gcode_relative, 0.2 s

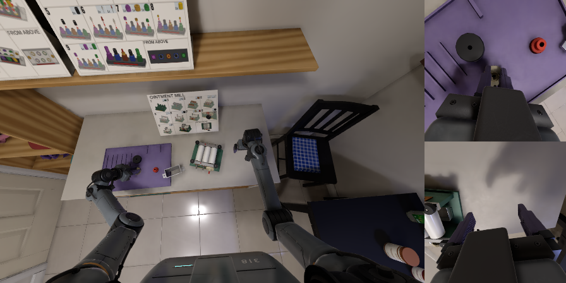R 469 -208 120, 0 0 -100, 0 -100 0, 94. L 404 472 35, 30 -29 -91, -70 -72 0, 20. Base. Camera 216 -3 943, 36 -2 -93, -6 -100 0

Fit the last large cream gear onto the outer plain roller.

T2 G91 G1 X-0.1 Y-1.0 Z18.6 A0.0 B0.0 C0.0 S0.0
